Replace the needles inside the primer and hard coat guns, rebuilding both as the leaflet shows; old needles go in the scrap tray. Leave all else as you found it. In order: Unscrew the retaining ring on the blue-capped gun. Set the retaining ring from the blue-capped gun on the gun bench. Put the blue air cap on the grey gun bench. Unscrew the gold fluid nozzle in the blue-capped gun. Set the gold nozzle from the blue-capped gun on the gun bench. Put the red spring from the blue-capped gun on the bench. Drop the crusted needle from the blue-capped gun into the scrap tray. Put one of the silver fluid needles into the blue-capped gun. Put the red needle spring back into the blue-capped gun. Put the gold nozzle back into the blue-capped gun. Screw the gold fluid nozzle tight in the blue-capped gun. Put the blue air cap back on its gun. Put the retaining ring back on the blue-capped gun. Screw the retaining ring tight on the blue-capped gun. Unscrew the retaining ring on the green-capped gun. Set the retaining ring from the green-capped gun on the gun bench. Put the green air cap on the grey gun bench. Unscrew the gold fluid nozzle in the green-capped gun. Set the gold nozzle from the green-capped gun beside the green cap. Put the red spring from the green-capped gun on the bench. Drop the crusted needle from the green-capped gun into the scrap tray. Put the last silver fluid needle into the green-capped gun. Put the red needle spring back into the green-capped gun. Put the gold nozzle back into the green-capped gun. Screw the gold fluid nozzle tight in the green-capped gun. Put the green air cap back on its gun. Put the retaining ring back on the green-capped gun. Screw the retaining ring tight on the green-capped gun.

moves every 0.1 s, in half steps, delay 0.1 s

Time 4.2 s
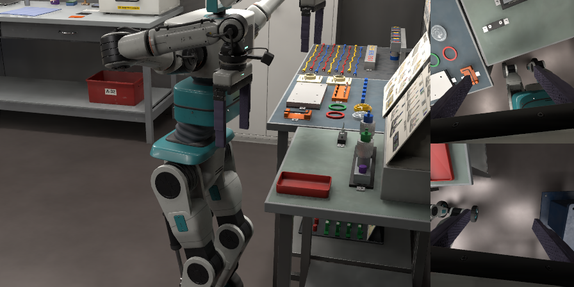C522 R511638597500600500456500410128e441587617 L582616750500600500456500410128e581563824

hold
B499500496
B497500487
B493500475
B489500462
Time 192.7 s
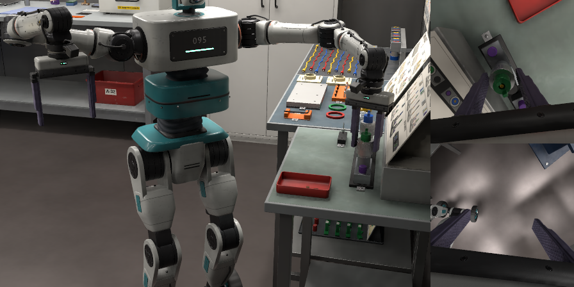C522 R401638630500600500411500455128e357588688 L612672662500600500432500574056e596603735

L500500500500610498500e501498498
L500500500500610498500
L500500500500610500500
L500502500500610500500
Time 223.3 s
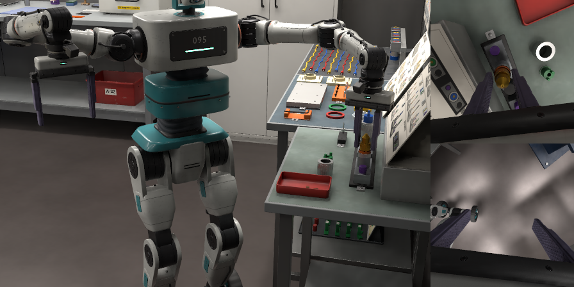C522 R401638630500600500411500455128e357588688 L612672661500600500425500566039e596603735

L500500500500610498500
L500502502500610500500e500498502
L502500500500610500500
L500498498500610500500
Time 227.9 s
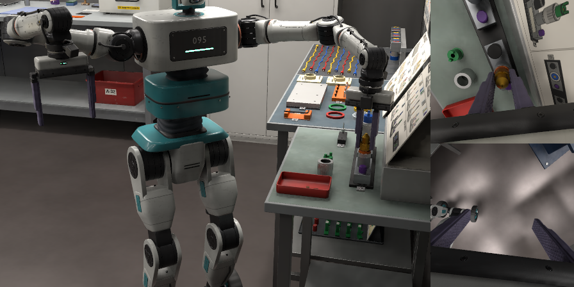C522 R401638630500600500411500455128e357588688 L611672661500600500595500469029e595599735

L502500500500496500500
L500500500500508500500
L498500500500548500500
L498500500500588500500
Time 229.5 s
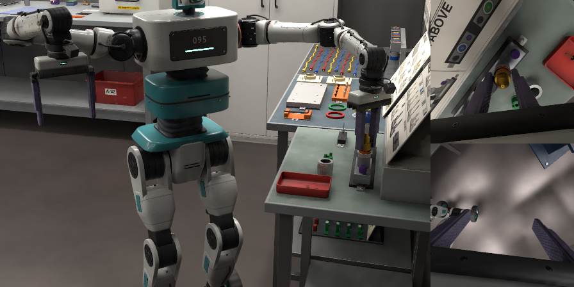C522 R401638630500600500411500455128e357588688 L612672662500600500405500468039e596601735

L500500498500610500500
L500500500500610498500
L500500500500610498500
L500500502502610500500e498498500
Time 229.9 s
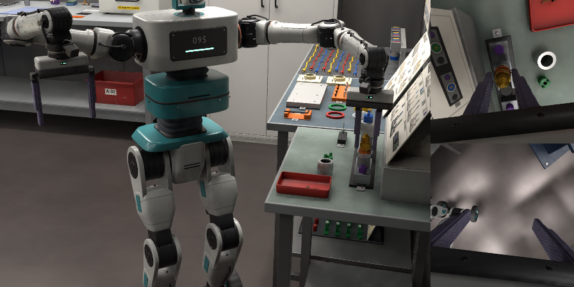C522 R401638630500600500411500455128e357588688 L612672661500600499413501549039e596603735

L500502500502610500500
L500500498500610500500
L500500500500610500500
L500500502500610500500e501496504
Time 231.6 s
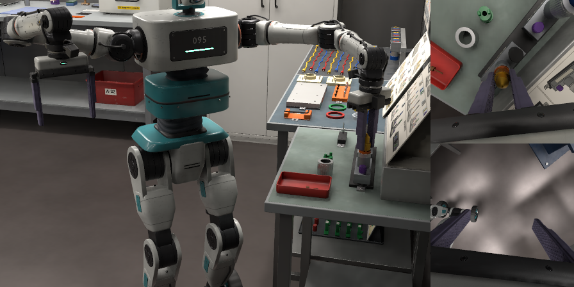C522 R401638630500600500411500455128e357588688 L611672661500600500584500554029e596603735

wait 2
L502500500500454500500
L502500500500406500500
L502500500500390500500e499494502
L502500500500390500500
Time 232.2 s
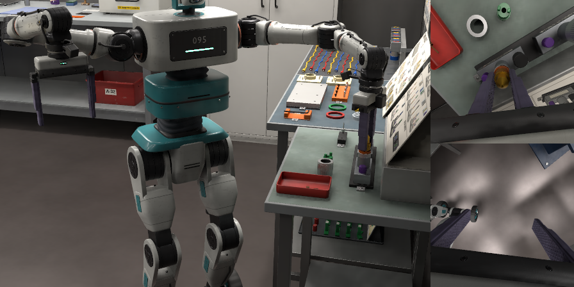C522 R401638630500600500411500455128e357588688 L612672661500600500544500590029e596603735

L502500500500388500500
L502500500498388500500
L502500500498390500500e502494500
L502500500500390500500
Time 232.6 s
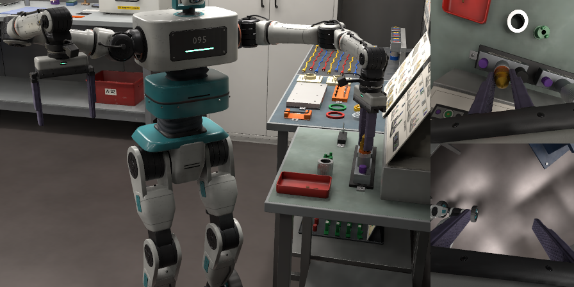C522 R401638630500600500411500455128e357588688 L612672662500600500463500593029e596603735

L502500500500388500500
L502500500500388500500e499496504
L502500500500390500500
L502500500500390500500
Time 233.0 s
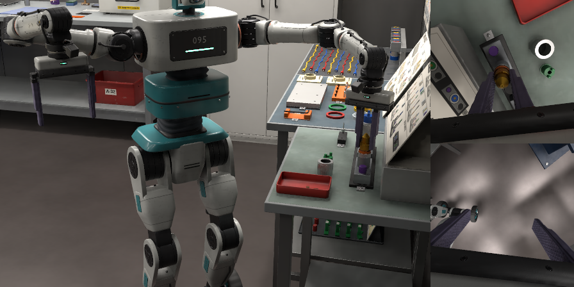C522 R401638630500600500411500455128e357588688 L611672662500600500406500535029e596602735

L502500500500390500500e499494502
L502500500500390500500
L502500500500388500500
L502500500500388500500
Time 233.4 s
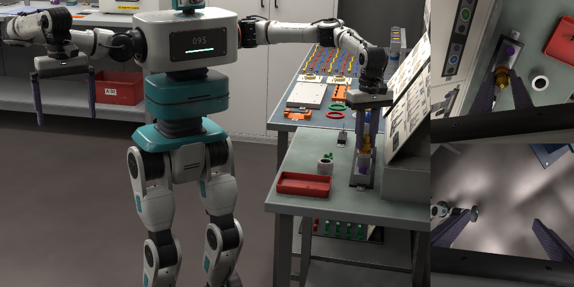C522 R401638630500600500411500455128e357588688 L611672662500600500412500453029e596602735

L502500500500390500500e499492502
L502500500500390500500
L502500500498390500500
L502500500498388500500
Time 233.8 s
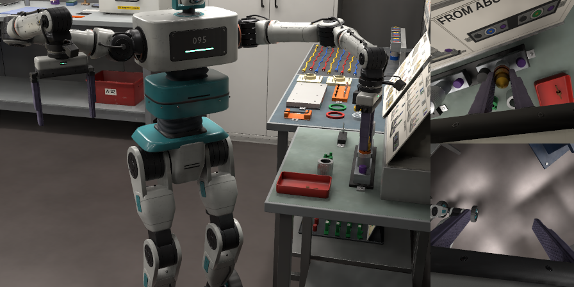C522 R401638630500600500411500455128e357588688 L611672662500600500475500403029e596601735

L502500500500388500500e498492499
L502500500500390500500
L502500500500390500500
L502500500500390500500
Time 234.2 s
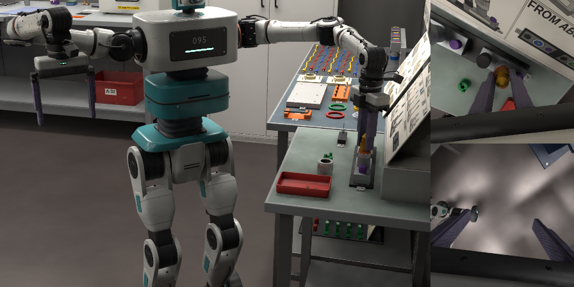C522 R401638630500600500411500455128e357588688 L611672661500600500555500417029e595600735

L502500501500390500500e500494500
L502500501500396500510
L502500500500434500500
hold
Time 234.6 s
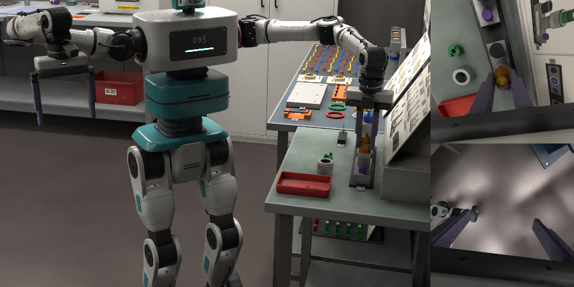C522 R401638630500600500411500455128e357588688 L611672661500600500596500471029e595599735

hold
L500500500500508500500
L498500500500546500500
L498500500500588500500e500500502
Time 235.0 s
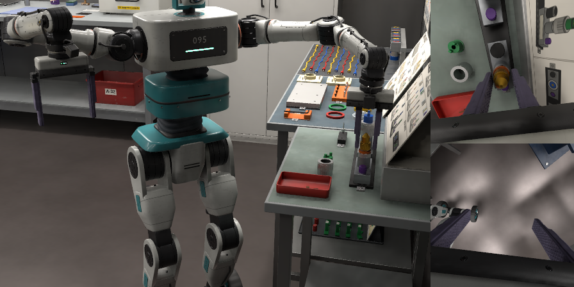C522 R401638630500600500411500455128e357588688 L612672661500600500591500459039e595600735

L500500500500608500500
L500500500500612500500
L500500502500610500500e501498504
L500500500500610500500
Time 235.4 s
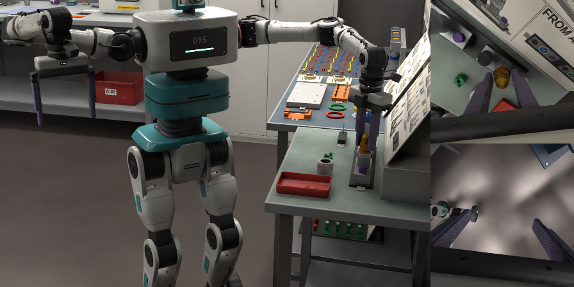C522 R401638630500600500411500455128e357588688 L612672662500600500532500405039e596600735

L500500500500610498500
L500502500500610498500
L500500500502610500500e498500499
L500500500502612500500
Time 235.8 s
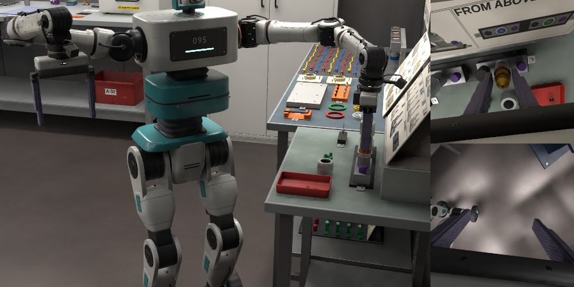C522 R401638630500600500411500455128e357588688 L612672662500600500451500413039e596601735

L500500498500612500500
L500500500500610500500
L500500500500610500500e500500498
L500500500501610498500
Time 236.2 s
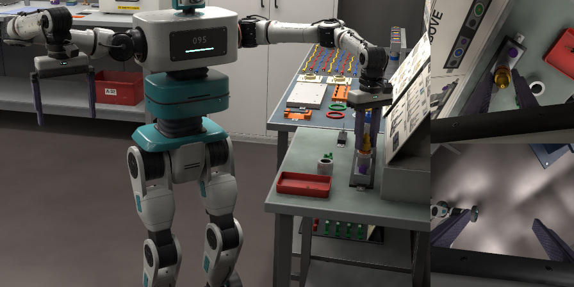C522 R401638630500600500411500455128e357588688 L612672662500600500402500478039e596602735

L500500500500610498500
L500500500500610500500
L502500501502610500500e498496499
L500500500502610500500
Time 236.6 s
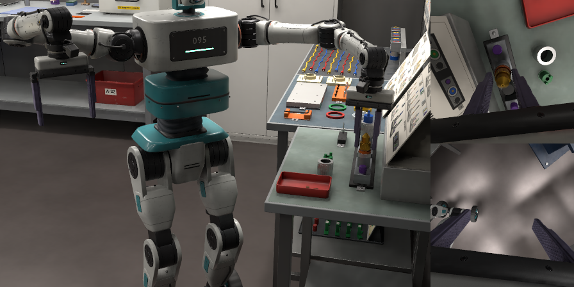C522 R401638630500600500411500455128e357588688 L612672662500600500418500557039e596602735

L498500499500610500500
L500500500500612500500
L500500500500612500500
L500500500500610498500e501496506
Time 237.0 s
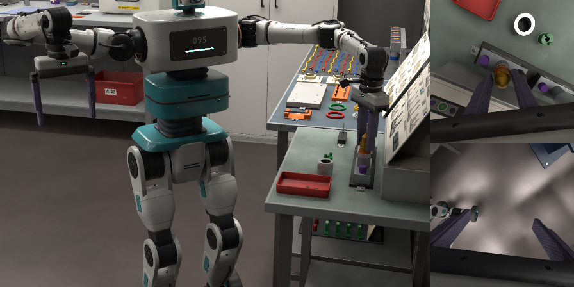C522 R401638630500600500411500455128e357588688 L612672661500600500488500599039e596603735

L500500500500610498500
L502498500500610500500
L500500500500610500500
L500502500500602500500e500496502
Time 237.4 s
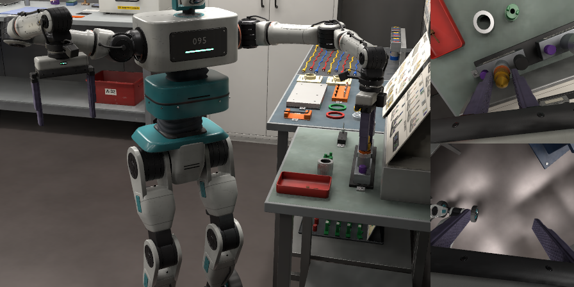C522 R401638630500600500411500455128e357589688 L612672661501600500566500575039e596604735

L500500500500564500500
L500498498500522500500
hold
L500502500500500500461
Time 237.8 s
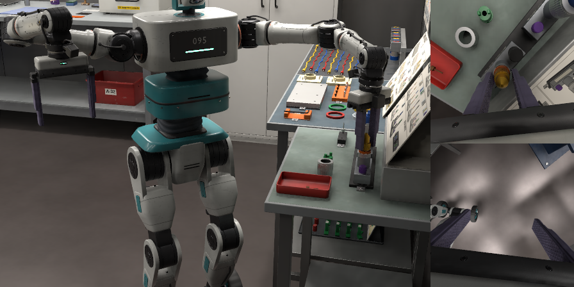C522 R401638630500600500411500455128e357589688 L612672661500600500584500554039e596603735

hold
hold
hold
hold
hold
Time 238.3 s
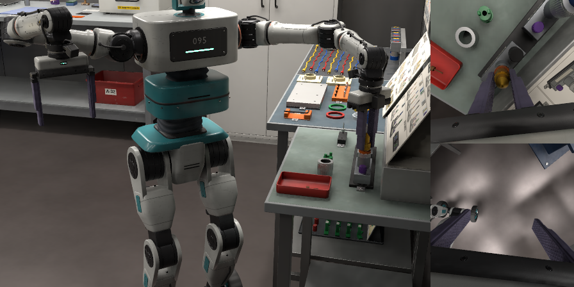C522 R401638630500600500411500455128e357589688 L612672661500600500584500554029e596603735

hold
hold
L500500502500456500500
L500498502500412500500
L500498502500398500500
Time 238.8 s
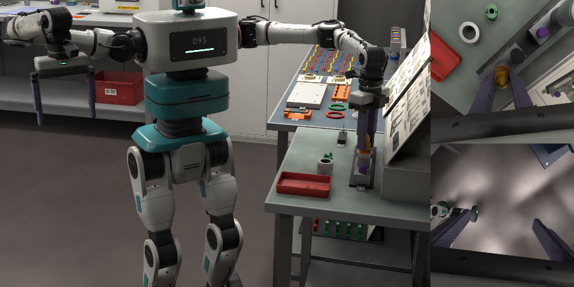C522 R401638630500600500411500455128e357589688 L612672661501600500563500578029e596603735

L500498500500398500500
L500496500500398500500e498494500
L500496500498396500500
L500496500498396500500
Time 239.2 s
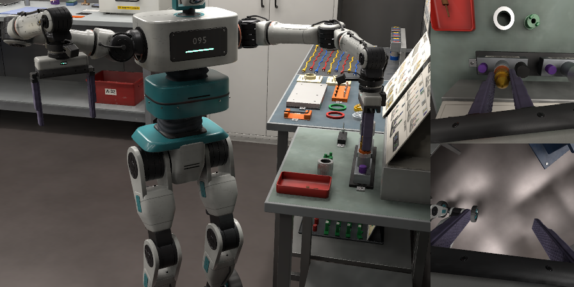C522 R401638630500600500411500455128e357588688 L612672662501600500490500600029e596603735

L500496500498396500500e500492502
L500496500498396500500
L500496500498398500500
L502496500498398500500
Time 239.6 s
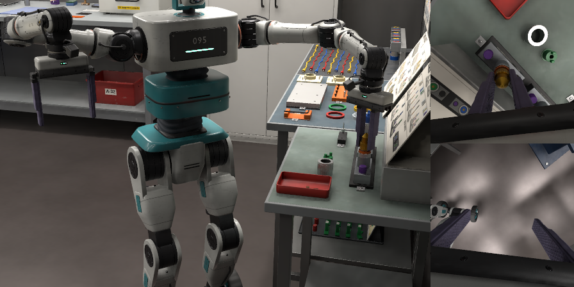C522 R401638630500600500411500455128e357588688 L612672662500600500423500564029e596602735

L502496500498396500500e500490500
L502496500498396500500
L502496500500396500500
L502496500500396500500
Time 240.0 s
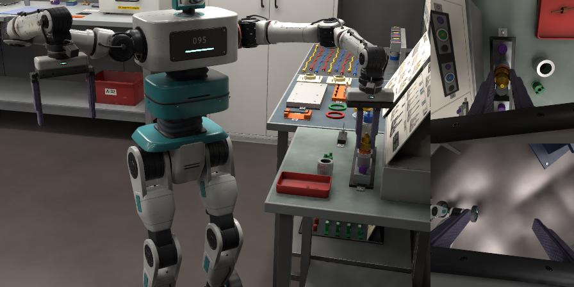C522 R401638630500600500411500455128e357588688 L611672662500600500400500491029e596601735

L502496500498396500500
L502496500500398500500e499494502
L502496500500398500500
L502496500498396500500
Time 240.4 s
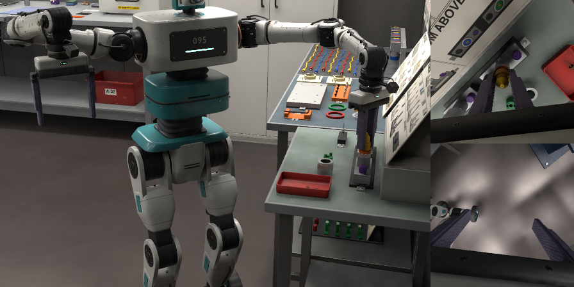C522 R401638630500600500411500455128e357589688 L611672662500600500435500424029e596601735

L502496500500396498500e499490502
L502496500500396500500
L502496500498396500500
L502496500500396498500
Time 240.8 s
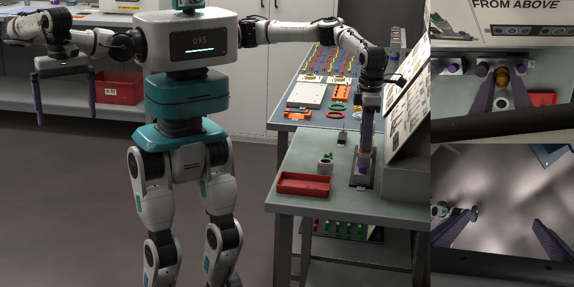C522 R401638630500600500411500455128e357589688 L611672661500600500508500400029e596600735

L502496500500396500500e498492500
L502496500498398500500
L502496501500404498500
L502498501500440500500
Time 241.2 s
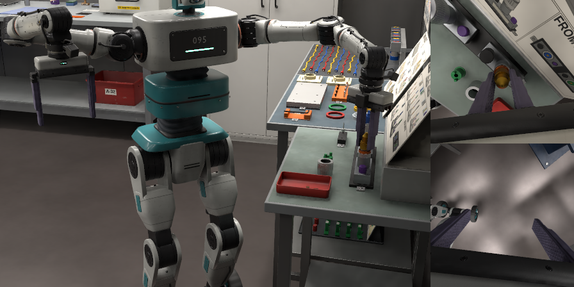C522 R401638630500600500411500455128e357588688 L612671661500600500575500433029e596599735

L502500500500478500500
hold
L498500500
hold
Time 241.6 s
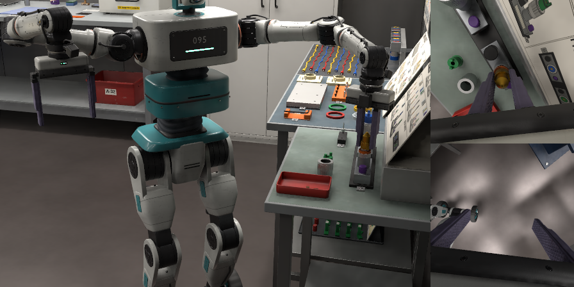C522 R401638630500600500411500455128e357588688 L612671661501600500581499441029e596600735

L500496500
L500484500
L500466500
L500450500e494472500
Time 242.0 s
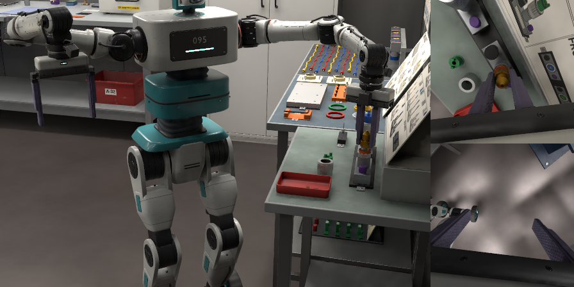C522 R401638630500600500411500455128e357588688 L612667661500600500581499441029e595598735

L499440502
L492432517500504500500
L484434533500508500500
L477466557500508500500
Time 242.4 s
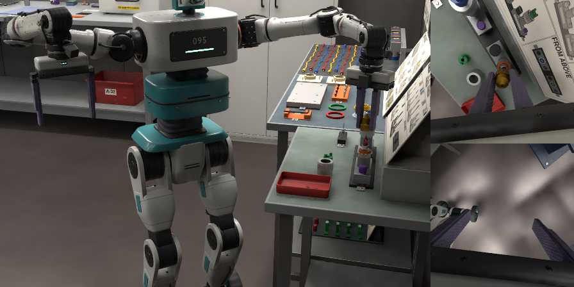C522 R401638630500600500411500455128e357588688 L610654665501600499579499439029e596591740

L470506576502508501500
L467536581502508501500e535508582
L466552577500506502500e529516575
L469562572500506502500e524522568
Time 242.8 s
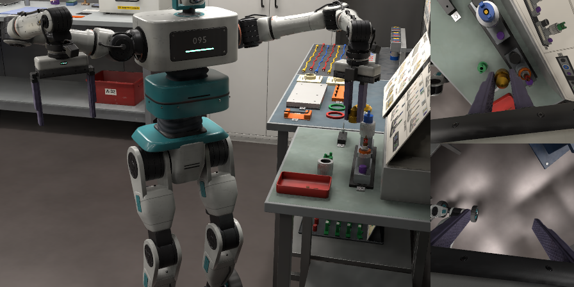C522 R401638630500600500411500455128e357588688 L603659681501600499575498434029e604592757

L472568569502508501500
L473570563502508501500
L476576558500508502500
L478580551500508502500
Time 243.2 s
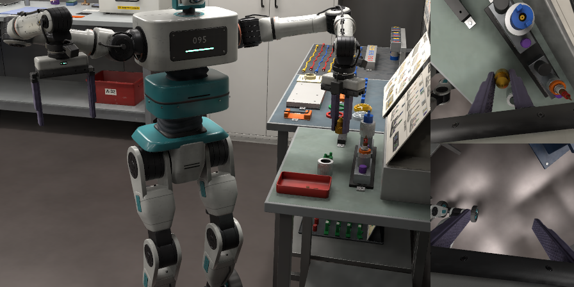C522 R401638630500600500411500455128e357589688 L598675695501600500571499430029e607599769

L482582544500508502500
L487578530500508500500
L492572518500506500500e501516506
L496552509
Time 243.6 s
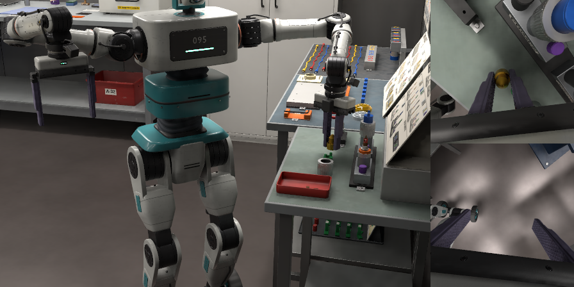C522 R401638630500600500411500455128e357589688 L595692703501600500567500426029e608604773

L499528502
L500512500
hold
hold
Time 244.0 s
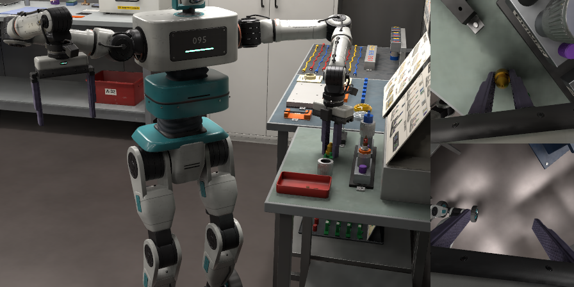C522 R401638630500600500411500455128e357588688 L594696703501600500567500426029e608605773

hold
L500504500500500500519
hold
hold
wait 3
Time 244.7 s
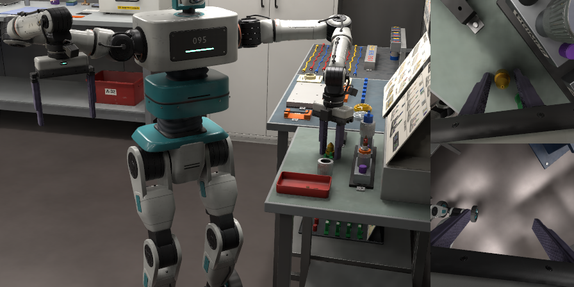C522 R401638630500600500411500455128e357589688 L594696703501600500567500426048e608605773

hold
hold
L500480500
L500460500
L500444500
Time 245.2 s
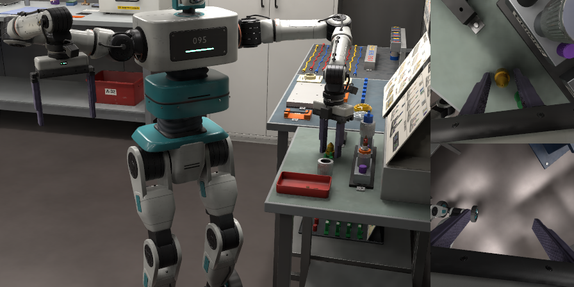C522 R401638630500600500411500455128e357588688 L594692703501600500567499426048e608604774

L503434495500500500480
L512428472500496500500
L522428447500492500500e494468460
L529432429500490502500
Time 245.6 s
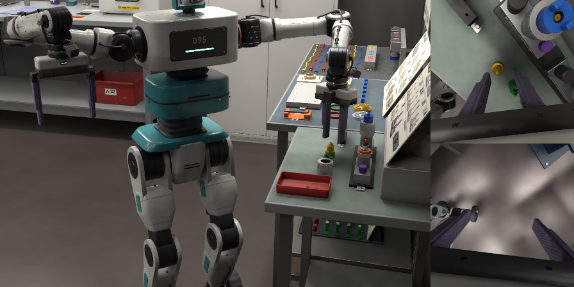C522 R401638630500600500411500455128e357589688 L597677697500600499569499428048e608599771

L533436419500488500500
L536442414500488498500
L537446412500488498500
L537452410500488500500
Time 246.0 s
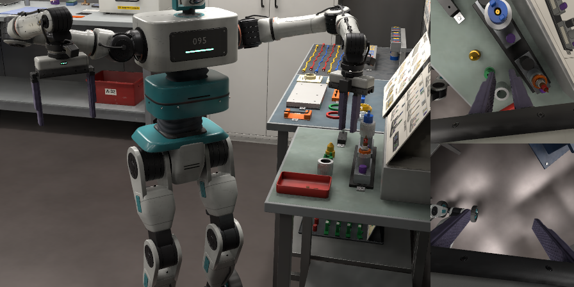C522 R401638630500600500411500455128e357589688 L604663679500600500576500435028e603594754

L537460410500488498500e458482408
L533482426500490498500
L525500446499494496500
L515508471500496498500
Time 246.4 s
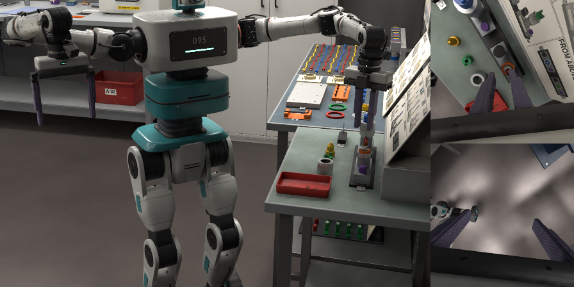C522 R401638630500600500411500455128e357589688 L611658663500600501580501440028e595593736

L506504490498498499500
L502502500
hold
hold
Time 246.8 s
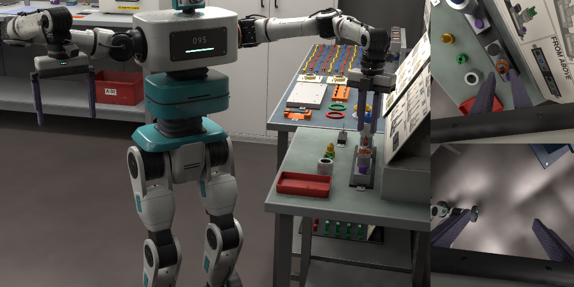C522 R401638630500600500411500455128e357589688 L612659661500600500580500441028e594594735

hold
L500512500
L500524502
L500530502
L500530500
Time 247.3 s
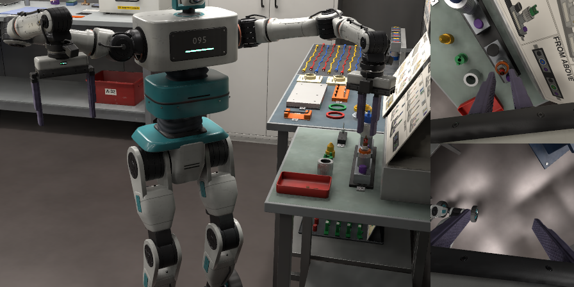C522 R401638630500600500411500455128e357589688 L612662662500600500580500441028e595595735

L500524500
L502516500
hold
L500502500
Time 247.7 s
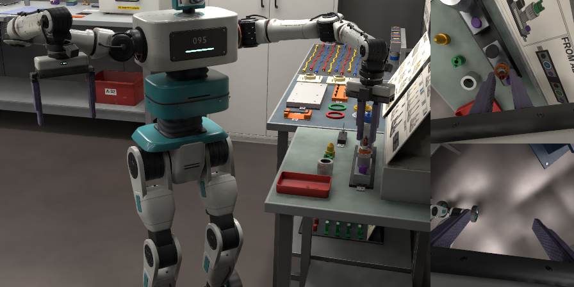C522 R401638630500600500411500455128e357589688 L612667662500600500580500441028e595597735

L498500500500500500472
hold
hold
hold
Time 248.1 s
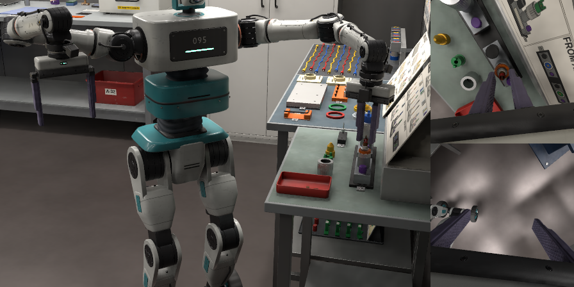C522 R401638630500600500411500455128e357589688 L612667662500600500580500441028e595597735

hold
hold
hold
hold
L500474500
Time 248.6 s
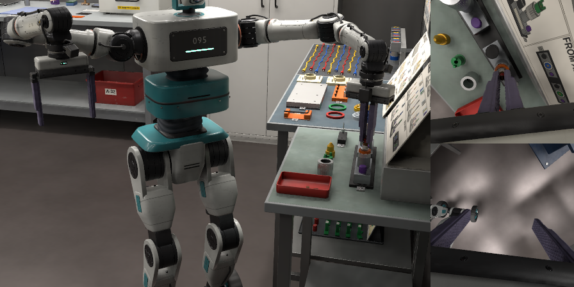C522 R401638630500600500411500455128e357589688 L612667662500600500580500441010e595597735

L498446500500502500500
L483430504500508500500
L463434509502514500500e497462513
L440468517502516500500
